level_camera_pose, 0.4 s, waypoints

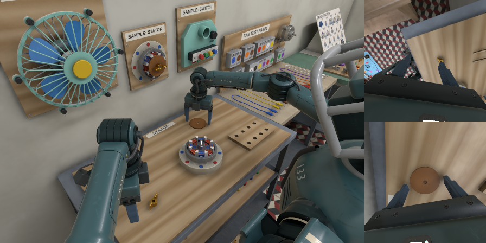R 62 608 843, 0 100 0, 95 -1 -31, 90. L -123 484 337, 0 100 0, -21 0 98, 70. Base. Camera 642, -1 59 81, 100 1 0
R516652461500600500595499469090 L469621334500600500479500598070 B500500500

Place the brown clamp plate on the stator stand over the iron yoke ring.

R516655461500600500595500469090
